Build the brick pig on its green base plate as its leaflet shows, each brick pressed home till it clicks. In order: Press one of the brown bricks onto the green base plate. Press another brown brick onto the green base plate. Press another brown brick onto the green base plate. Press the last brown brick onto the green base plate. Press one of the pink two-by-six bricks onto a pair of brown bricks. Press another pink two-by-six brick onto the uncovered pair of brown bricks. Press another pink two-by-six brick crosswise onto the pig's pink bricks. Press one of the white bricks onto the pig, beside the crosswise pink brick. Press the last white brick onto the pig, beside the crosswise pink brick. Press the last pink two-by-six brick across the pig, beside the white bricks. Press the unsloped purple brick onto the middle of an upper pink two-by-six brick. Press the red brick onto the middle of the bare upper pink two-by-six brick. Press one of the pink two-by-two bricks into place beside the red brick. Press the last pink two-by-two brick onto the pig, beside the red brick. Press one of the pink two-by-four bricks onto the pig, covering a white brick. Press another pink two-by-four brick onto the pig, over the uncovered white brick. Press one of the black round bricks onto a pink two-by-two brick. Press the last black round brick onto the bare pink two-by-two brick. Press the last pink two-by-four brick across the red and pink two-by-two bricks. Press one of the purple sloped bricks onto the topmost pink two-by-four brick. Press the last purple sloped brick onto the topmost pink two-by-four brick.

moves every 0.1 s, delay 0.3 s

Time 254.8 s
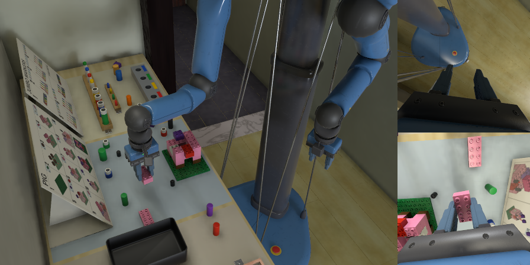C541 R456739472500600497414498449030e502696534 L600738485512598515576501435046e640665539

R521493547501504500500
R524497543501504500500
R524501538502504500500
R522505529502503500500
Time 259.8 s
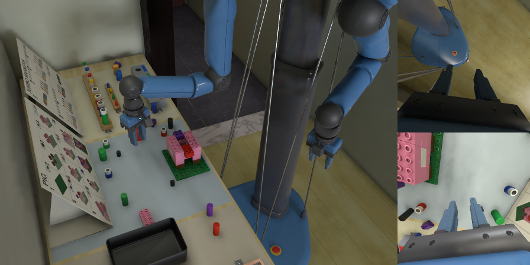C541 R443743513500600500437500422029e513698548 L600738485512598515576501435046e640665539

R480513504500490500500
R487509502500494501500
R493504501500497501500
hold
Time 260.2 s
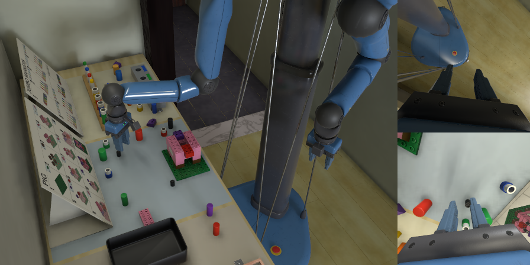C541 R428751515501600500458501409029e502697543 L600738485512598515576501435046e640665539

hold
hold
R500510499
R500519499500500500471
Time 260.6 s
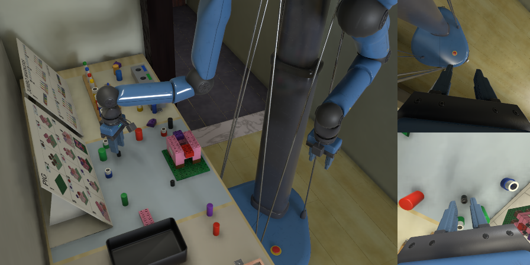C541 R424753515500600500463500407029e499697543 L600738485512598515576501435046e640665539

R499517499
R499510500
R500505500
hold
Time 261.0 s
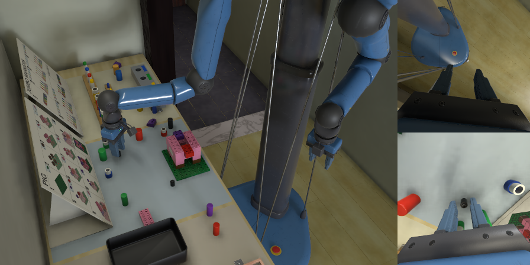C541 R425759515500600500463501407029e499697542 L600738485512598515576501435046e640665539

hold
hold
hold
hold
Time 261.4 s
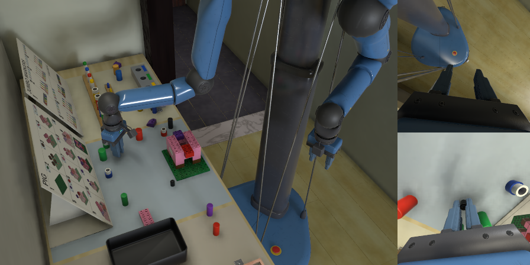C541 R424760515500600500463500407014e499697542 L600738485512598515576501435046e640665539

R501493500
R503483499500499500500
R517477495500492500500
R534476491500485500500
